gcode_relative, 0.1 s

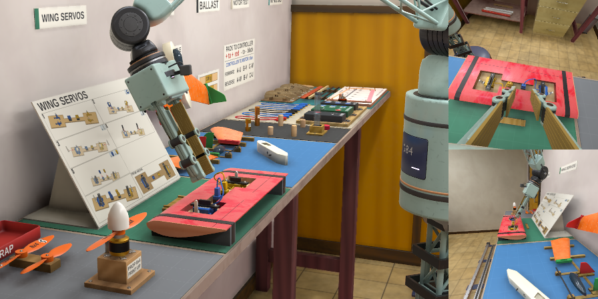R 853 254 105, -37 31 -87, 62 79 2, 44. Base. Camera 1275 1694 504, -31 -92 -23, -95 32 0

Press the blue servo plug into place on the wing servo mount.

G91 G1 X0.8 Y-1.0 Z13.5 A-3.2 B-3.8 C0.3 S60.3
